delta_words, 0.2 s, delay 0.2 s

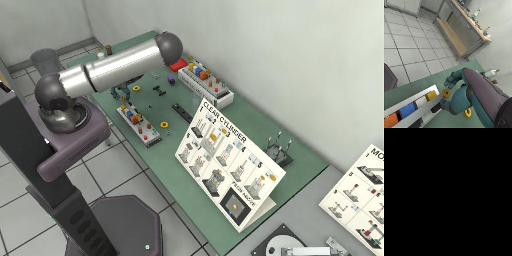R -337 921 1003, -1 100 1, -95 -1 33, 34, tips 15 23 124, 24 72 126, 6 71 125, -10 40 66, -21 39 60. Base. Camera 1009, 0 75 66, 100 0 0

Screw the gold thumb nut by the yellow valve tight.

R right 4 up 1 away 2 tipnear 1 ccw 64 tipleft 1 close 1t500500500i499501500m500501500r500500500l500500500 B500500500
